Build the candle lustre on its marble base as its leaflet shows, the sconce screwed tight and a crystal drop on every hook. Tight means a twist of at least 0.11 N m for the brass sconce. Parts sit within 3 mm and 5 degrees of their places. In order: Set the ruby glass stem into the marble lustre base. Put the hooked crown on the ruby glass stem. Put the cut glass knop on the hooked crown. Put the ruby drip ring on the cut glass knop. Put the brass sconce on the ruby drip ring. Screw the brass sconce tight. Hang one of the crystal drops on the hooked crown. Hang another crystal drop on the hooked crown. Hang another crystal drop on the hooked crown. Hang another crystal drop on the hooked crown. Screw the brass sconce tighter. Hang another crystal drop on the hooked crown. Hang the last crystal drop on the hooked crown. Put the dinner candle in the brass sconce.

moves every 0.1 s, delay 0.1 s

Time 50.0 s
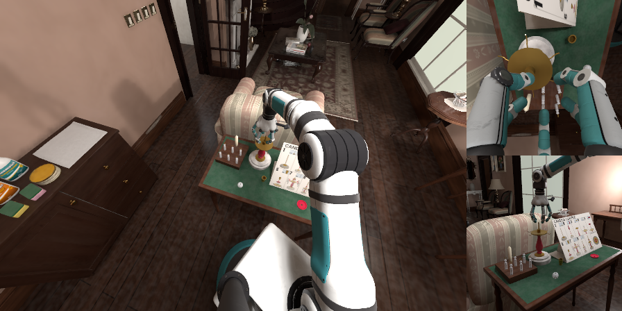C556 R541667386500600500403500476058t500463647i535489647m522530647r478530646l465488646e550568292

R475527465
R477532467
R479535469
R480538471
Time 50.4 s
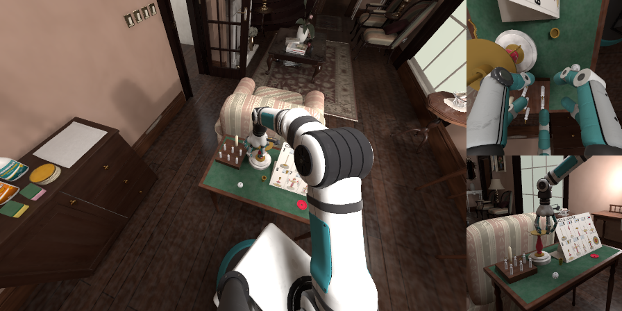C556 R530680372500600500403500476058t500463647i535489647m522530647r478530646l465488646e545562287

R481539473
R482540474
R483541474
R484542475
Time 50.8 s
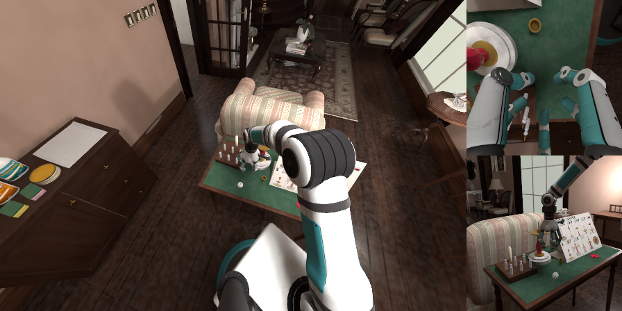C556 R522698360500600500403500476058t500463647i535489647m522530647r478530646l465488646e541564288

R485542476
R486541478
R487539479
R490532483
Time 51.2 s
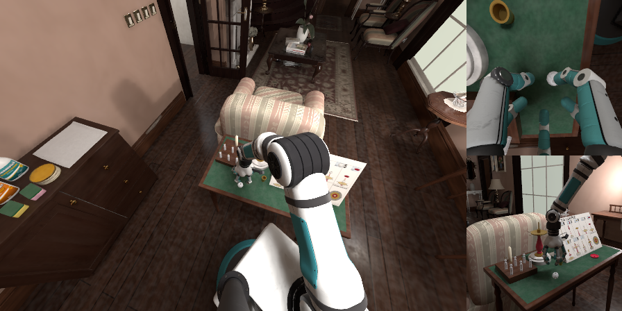C556 R515716351500600500403500476058t500463647i535489647m522530647r478530646l465488646e535571291

R493521489
R496510494
hold
hold
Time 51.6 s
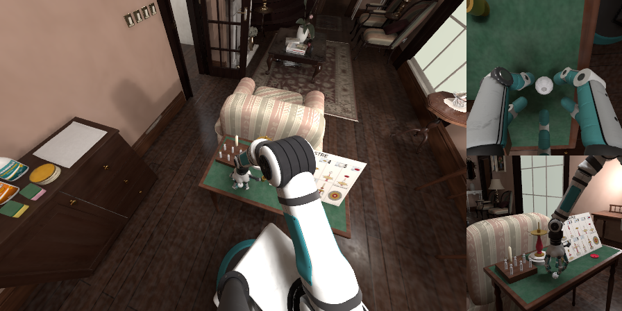C556 R513725347500600500403500476058t500463647i535489647m522530647r478530646l465488646e531577293

hold
hold
R501509499t500502500i498501500m499498500r501499500l501501500
R500519499t500505500i495502500m497496500r503496500l504502500
R500520500t500505500i495502500m497496500
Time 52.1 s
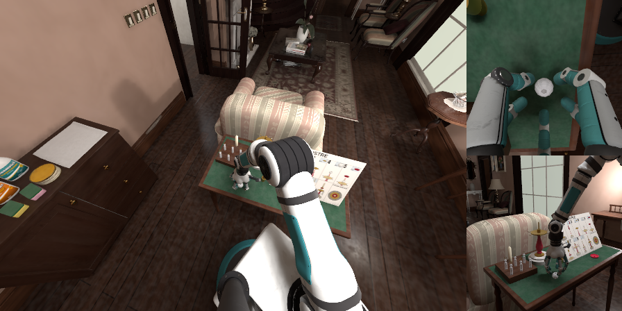C556 R513728347500600500403500476056t500464647i534489647m521529647r478530646l465489646e531578294

R500515499t500505500i495502500m497496500r503496500l504501500
R501508499t500505500i494502500m497496500r503496500l504501500
Rt500505500i494502500m497496500r503496500l504501500
R500499499t500505500i494502500m497496500r503496500l504501500
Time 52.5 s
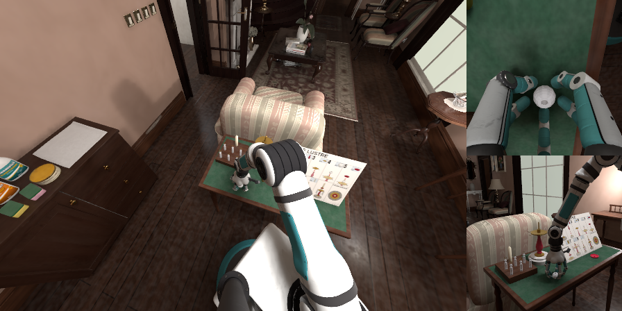C556 R513733347500600500403500476043t500471647i528491647m518524647r482525647l470490646e530583296

Rt500505500i494502500m497496500r503496500l504501500
Rt500505500i494502500m497496500r503496500l504501500
Rt500505500i494502500m496495500r503496500l504501500
Rt500501500i498500499r503496500l505502500
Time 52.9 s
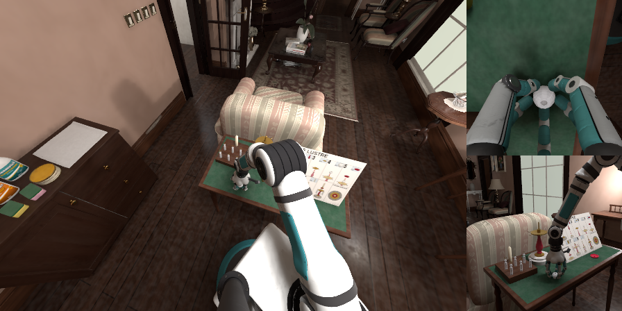C556 R513733347500600500403500476033t500476647i522493647m515520647r485520647l475492647e530583296

Rm500499499r500500499l505502500
Rt500503499i496501498m498496498r502498499l501501499
Rt500508497i488504495m493491495r506492496l507502496
Rt500512494i483505492m490487492r509488493l512504493
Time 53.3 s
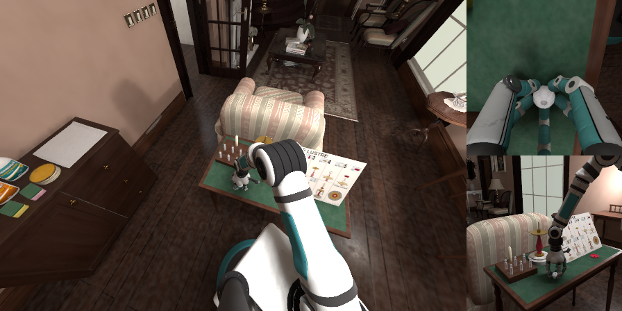C556 R513733347500600500403500476031t500477647i521493647m514519647r486520647l477492647e530583296

Rt500511495r509488493
R501493499m491487493r510488493l513504494
R502481500m491487493l513505494
R506469504r510487492
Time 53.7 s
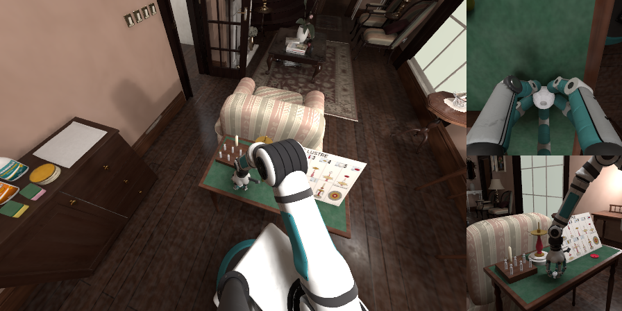C556 R513732347500600500403500476029t500478647i520494647m513518647r486519647l477492646e531583296

R513462510t500511494i484504492m490487492l513505493
R519458515t500512494m490486492r511487492
R521457518l514506493
R521457519i483504491m490485491r511486491
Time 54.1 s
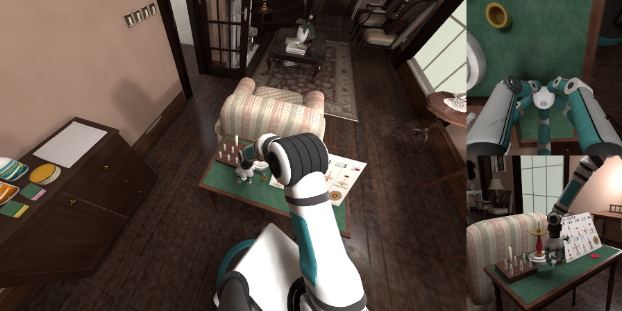C556 R519715352500600500403500476029t500478647i520494647m513518647r486519647l478492646e535573292

R521457519500500500500t500513494i482505490m489485490r512485490l515506492
R520457519i481505490m488484490l516506492
R519457521t500514493m488484489l516506491
R518457522500500500500
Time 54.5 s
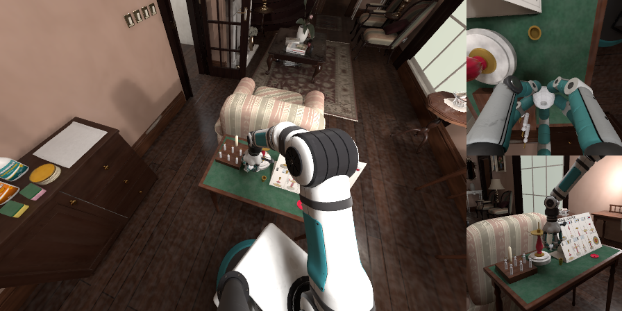C556 R528697361500600500403500476029t500478647i520494647m513518647r486519647l478492646e542565288

R517457523r513484490
R516457524
R514458525
R513460527
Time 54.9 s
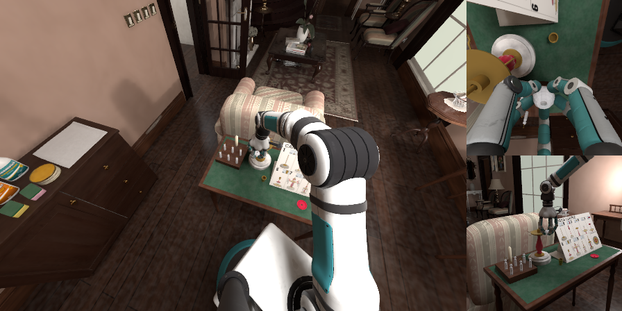C556 R535678372500600500403500476028t500478647i520494647m513518647r486519647l478492646e547561286

R513462530
R516468533
R520477534
R521488530
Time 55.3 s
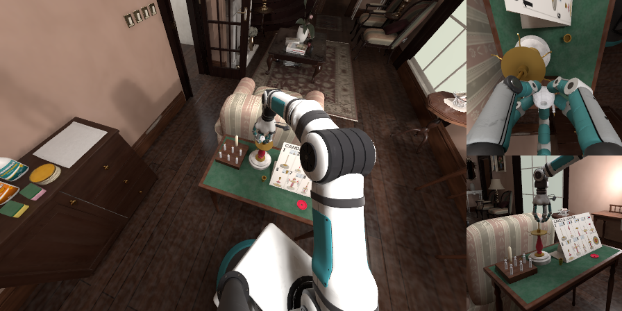C556 R542664387500600500403500476028t500478647i520494647m513518647r486519647l478492646e550565289

R518498522
R511502512
R504501503
hold
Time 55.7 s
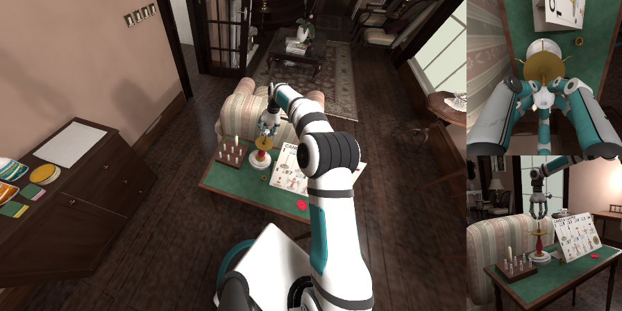C556 R548663395500600500403499476028t500478647i520494647m513518647r486519647l478492646e553574296

hold
hold
R501503498i481504490m488484490l516507491
R502507497
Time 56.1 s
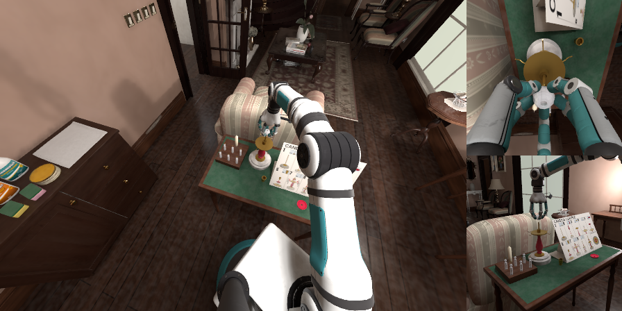C556 R548664395500600500403500476028t500478647i520494647m513518647r486519647l478492646e553574296

R501508497
R500506498
R500505498
R500504498
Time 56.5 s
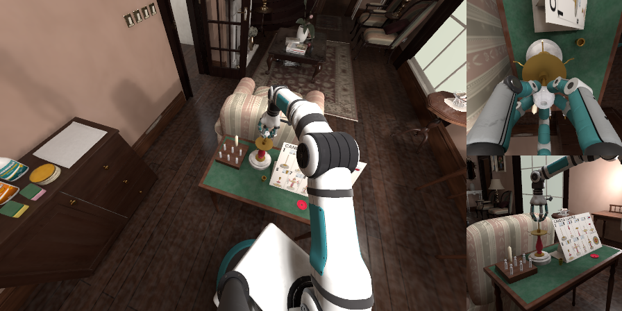C556 R548667395500600500403500476028t500478647i520494647m513518647r486519647l478492646e553575296

R500502498
R500500499
hold
hold
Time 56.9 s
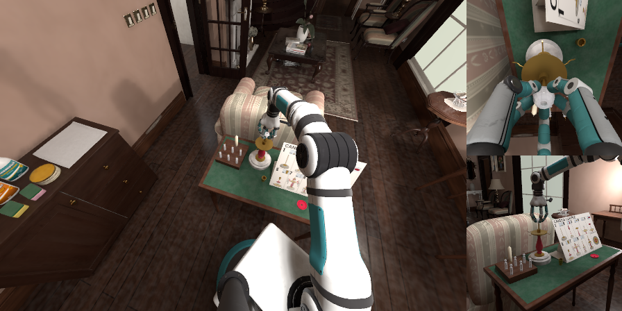C556 R548668395500600500403500476028t500478647i520494647m513518647r486519647l478492646e553575297

R500508498
R500518498
R500520498
R500515498
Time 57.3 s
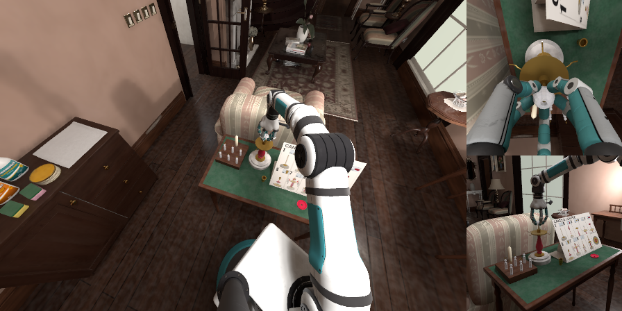C556 R548675395500600500403500476028t500478647i520494647m513518647r486519647l478492646e553578298

R500510498
R500507498
R500503499
hold
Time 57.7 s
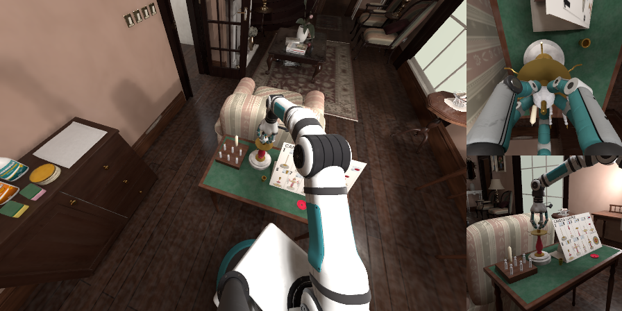C556 R548678395500600500403500476028t500478647i520494647m513518647r486519647l478492646e553579299

hold
Rt500510495i485503493m490488493r510488492l512506494
Rt500504498i495501498m497496498r504496498l504502498
Rt500499500i501500500m501500500r499500500l499500500
R501500498
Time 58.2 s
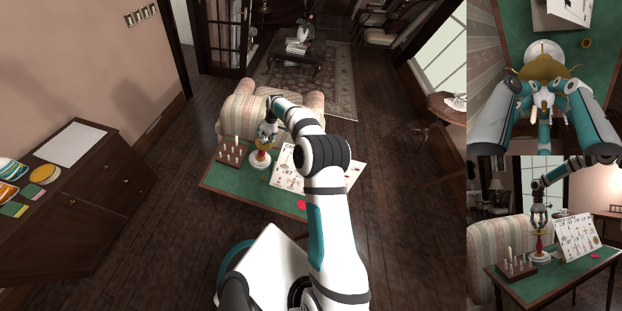C556 R548678395500600500403500476031t500477647i521494647m514519647r486520647l477492646e553580299

Rt500499500m500500499r500501500
Ri500500499m500501500r500501500l499500500
Rt500497500i503499500m501502500r499502500l497499500
Rt500493499i508496499m504506499r496505499l493498500
Rt500493500i509496500m504506499r496506499l492497500
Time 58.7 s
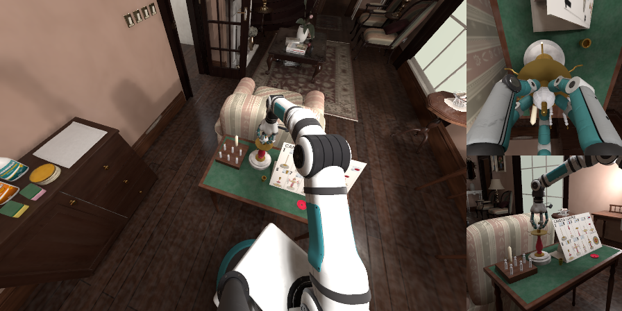C556 R548679395500600500403500476035t500475647i523494647m515520647r484522647l475491646e553580299

Rt500495500r497504500l495498501
Ri503499500r499501500l498500500
Rl501501500
hold
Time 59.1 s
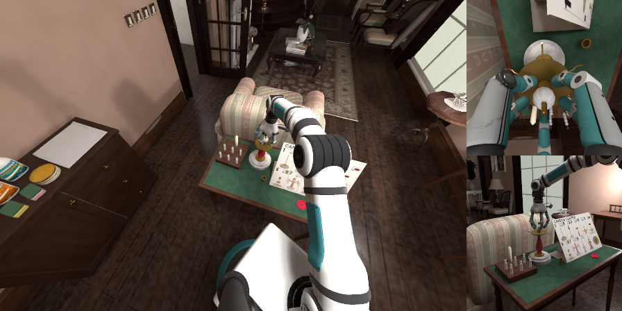C556 R548679395500600500403500476047t500469647i530490647m519526646r481526647l469490646e553579299

hold
R500485498t500496500i503499500m502503500r498503500l497499500
R500472498t500493500i507498500m504506500r496506500l494498500
R501467494500499500500t500490500i510497500m505508500r494508500l491497500
R503470487500498500500t500489500i511496500m506509500r494509500l489496500
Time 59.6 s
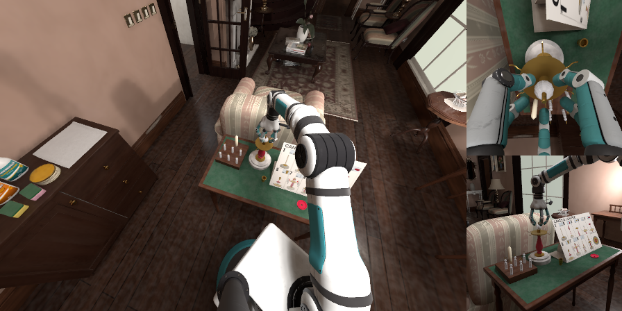C556 R548671394500600500403500476057t500463647i534489647m521529646r479529647l466489646e553577297

R509480473500496500500t500490500i510497500m506508500r494508500l490497500
R514492461500494500500
R517503454500493500500
R519510453500493500500
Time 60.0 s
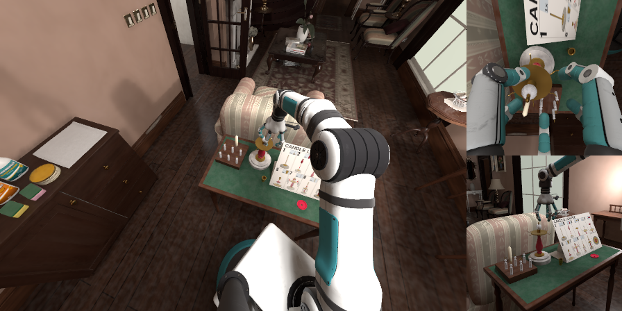C556 R553665382500600501405500469078t500452647i545486647m528538646r472538647l455486646e555564289

R522516454499494500500
R523520456499495500500
R524523459500495500500
R525525461500495499500
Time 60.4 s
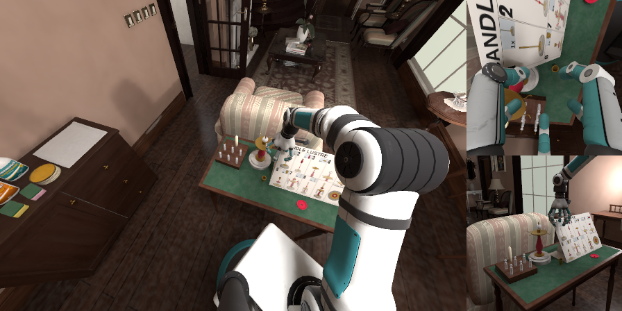C556 R562673363499600500408499461080t500452647i546485647m528539646r472539647l455485646e559553279

R525528462500496499500
R525530464500496500500
R525531466499496500500
R526532467499497500500
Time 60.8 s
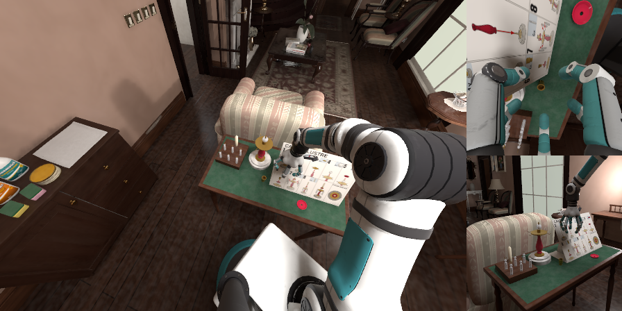C556 R575688346499600500411500454080t500452647i546485647m528539646r472539647l455485646e565551276

R526534469500497500500
R526534470
R525535470500498499500
R525536471500497499500
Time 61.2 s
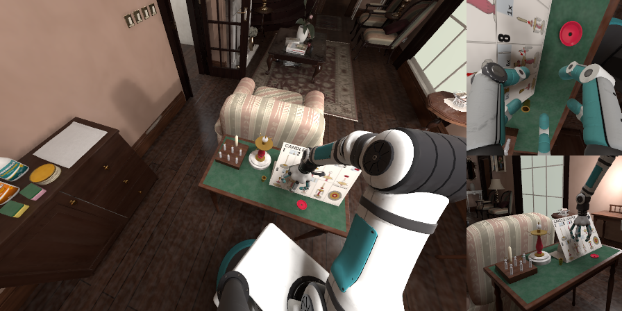C556 R585701335499600500413499451080t500452647i546485647m528539646r472539647l455485646e570554278

R525537472
R526537473500498500500
R525536474
R524535476501498499500
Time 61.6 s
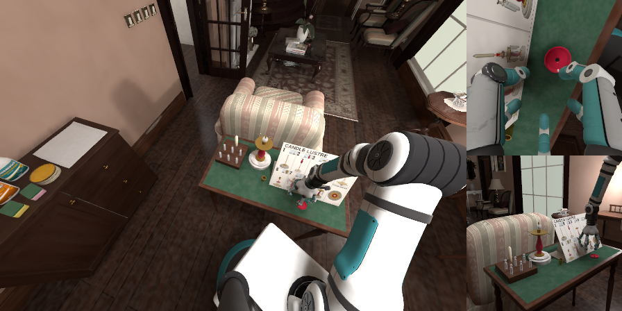C556 R596718323499600499415499448080t500452647i546485647m528539646r472539647l455485646e580561283

R519528481
R513519487
R506508493
hold
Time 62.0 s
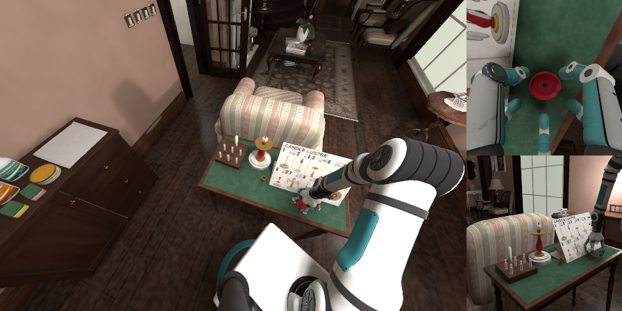C556 R603729317500600500415500447080t500452647i546485647m528539646r472539647l455485646e588570286

R500499499
hold
hold
hold
R500505499t500504500i497501500m498497500r502497500l503501500
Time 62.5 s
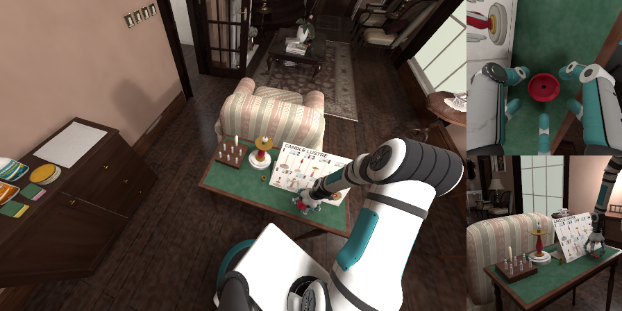C556 R603729316500600500415500447080t500452647i546485647m528539646r472539647l455485646e589570286

R501511500t500505500i495501500m497496500r503496500l505501500
R501513500t500505500r503496500
R500510498t500505500i495501500m497496500r503496500l504501500
R500505498t500505500i495502500m497496500r503496500l504502500
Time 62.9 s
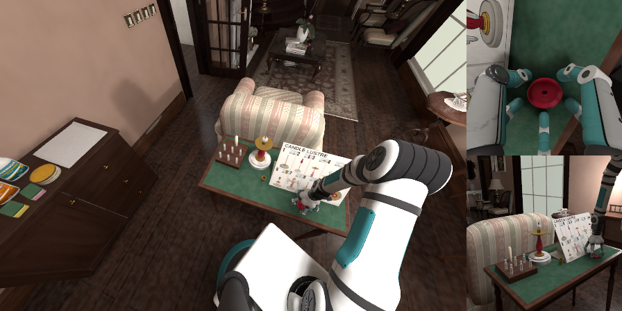C556 R603734317500600500415500447070t500457647i541486647m526535646r475535647l459486646e590574288

Rt500505500i495502500m497496500r503496500l504502500
Rt500505500i495502500m497496500r503496500l504501500
Rt500505500i495501500m497496500r503496500l504501500
Rt500505500i495501500m497496500r503496500l504501500
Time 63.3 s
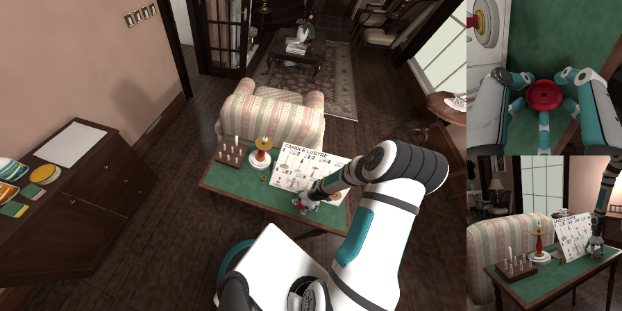C556 R603735317500600500415500447057t500464647i535489647m522530646r478530647l464488646e590575289

Rt500505500i495502500m497496500r503496500l504501500
Rt500501500i500501500m497496500r500500499l504501500
Rm500500499r500500499l501500500
Rt500507497i492502497m496494497r505493497l506502498
Rt500512495i484504494m492488494r510487495l513504495
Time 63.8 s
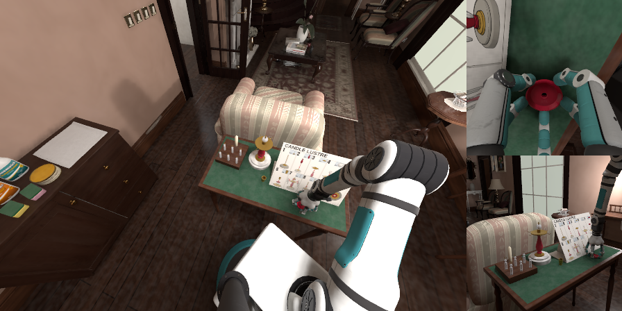C556 R603735317500600500415500447054t500465647i534489647m521528647r479529646l466489647e590575289

R500497499t500515494i480506492m488484492r513483492l518506492
R499486501
R497474503
R490464510r511483492l516506493
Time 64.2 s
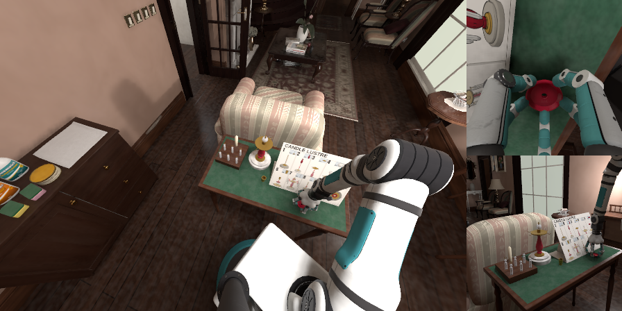C556 R603731317500600501415500447051t500467646i532490646m519527646r480528646l468489646e589573288

R484459518
R480457524
R479458526
R479459526
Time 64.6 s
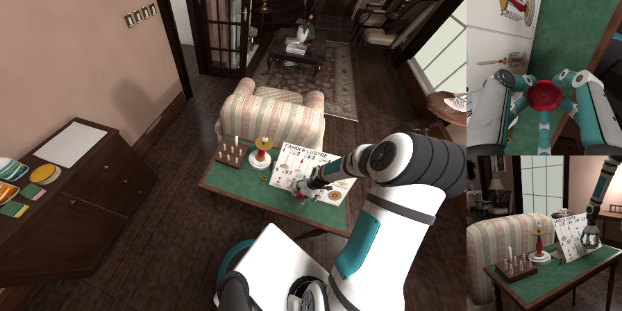C556 R596714326500600500415501447051t500467646i532490646m519527646r480528646l468489646e581561282

R479459527
R478459527
R478460528i481505492m490484493l516507493
R477462529
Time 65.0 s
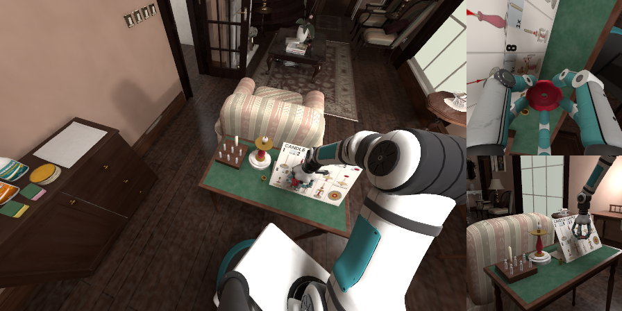C556 R586696338500600500415501447051t500467646i532490646m519527646r480528646l468489646e572553277

R477463530
R476464531
R476466533
R475468534
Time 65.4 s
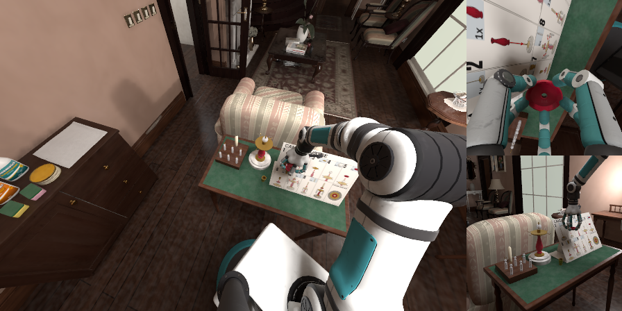C556 R576680352500600500415501447051t500467646i532490646m520527646r480528646l468489646e565551275

R474470535
R474473537
R474476539
R473481540
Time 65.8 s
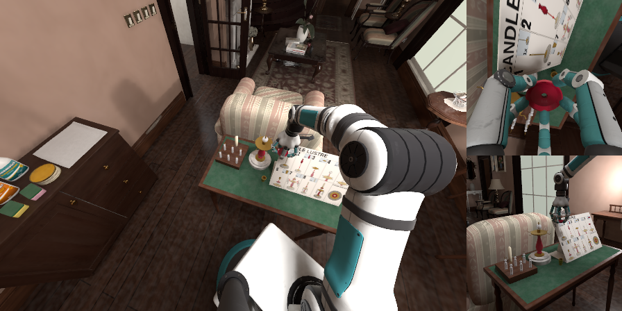C556 R565668368500600500415500447051t500467646i532490646m520527646r480528646l468489646e560553279

R472485541
R472491542
R475497540
R480502531
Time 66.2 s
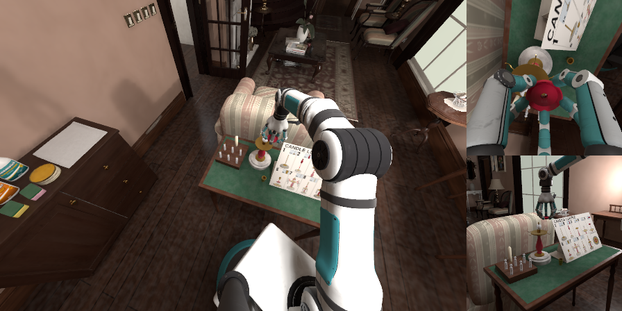C556 R553663387500600500415500447051t500467646i532490646m520527646r480528646l468489646e556564289

R487502521
R493500510
R498499502
hold
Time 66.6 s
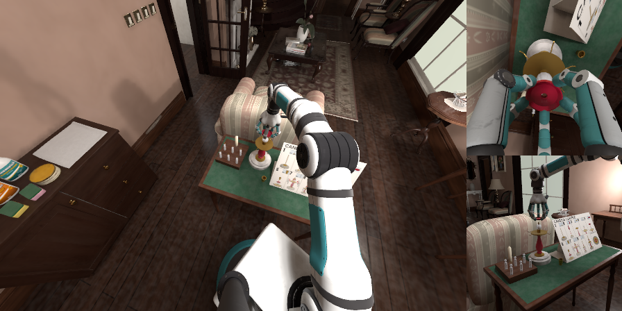C556 R548664395500600500415500447051t500467646i532490646m520527646r480528646l468489646e553575296

hold
R501503499r510483493l516507493
R502507499
R502508498
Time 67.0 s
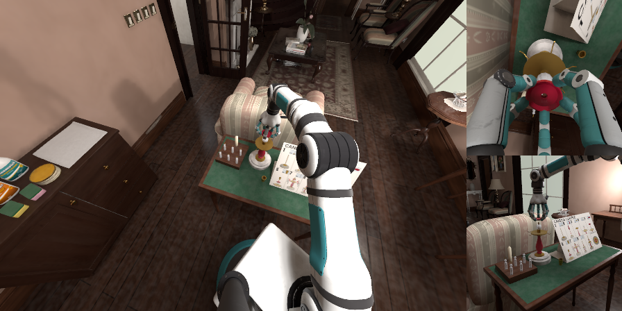C556 R548666395500600500415500447051t500467646i532490646m520527646r480528646l468490646e553575296

R501506498
R500505498
R500504498
R500503498
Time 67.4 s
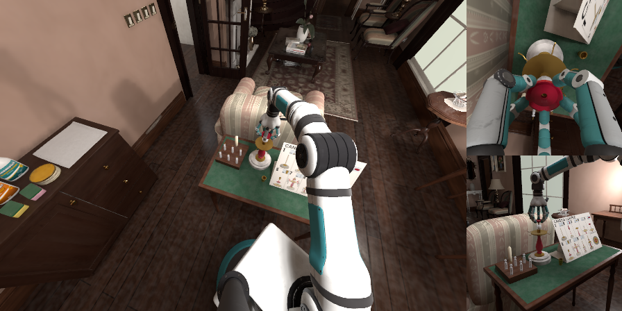C556 R548668395500600500415500447051t500467646i532490646m520527646r480528646l468490646e553576297

hold
hold
hold
R500501498
R500504498
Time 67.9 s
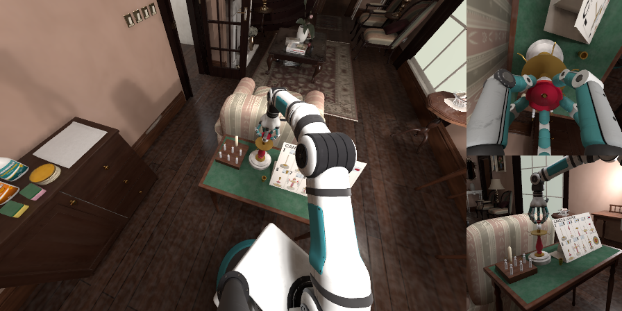C556 R548669395500600500415500447051t500467646i532490646m520527646r480528646l468490646e553576297

R500505498
R500505499
hold
hold
